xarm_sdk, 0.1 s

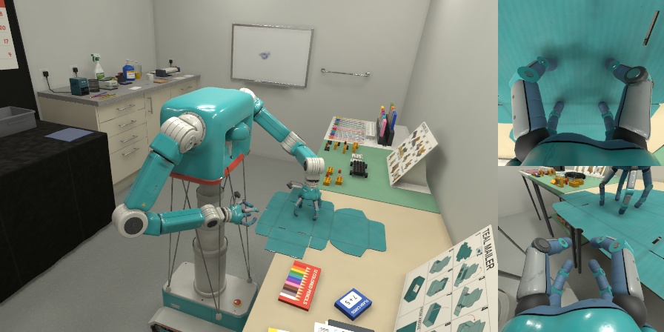R 223 -62 791, 56 79 -24, 48 -54 -69, 40, tips 0 -27 123, 26 0 123, 0 26 123, -27 0 123. L 437 36 795, 1 0 -100, -70 71 0, 90, tips 0 52 123, 52 0 123, 0 -51 123, -52 0 123. Base. Camera 544 -1134 1511, -28 87 -41, 94 33 5
right.set_servo_cartesian([223.1, -61.7, 790.7, -109.2, -43.0, -21.7])
right.set_gripper_position(268)
right.move_thumb(0.0, -26.8, 123.2)
right.move_index(26.3, 0.0, 123.2)
right.move_middle(0.0, 26.3, 123.2)
right.move_ring(-26.7, 0.0, 123.2)
left.set_servo_cartesian([436.5, 35.9, 794.7, -179.7, 0.1, -135.6])
left.set_gripper_position(604)
left.move_thumb(0.0, 51.8, 123.4)
left.move_index(51.6, 0.0, 122.6)
left.move_middle(0.0, -51.2, 123.1)
left.move_ring(-52.1, 0.0, 122.9)
base.move(0.0, 0.0, 0.0)

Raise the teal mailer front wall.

right.set_servo_cartesian([237.3, -56.7, 785.5, -109.1, -43.0, -22.3])
right.move_index(26.4, 0.0, 123.2)
right.move_middle(0.0, 26.5, 123.2)
right.move_ring(-26.8, 0.0, 123.1)
left.set_servo_cartesian([436.1, 37.0, 782.7, -180.7, 0.5, -135.5])
left.set_gripper_position(629)
left.move_thumb(0.0, 51.9, 123.5)
left.move_index(51.8, 0.0, 123.5)
left.move_middle(0.0, -54.8, 123.8)
left.move_ring(-51.8, 0.0, 123.5)
base.move(-0.1, 0.0, 0.0)
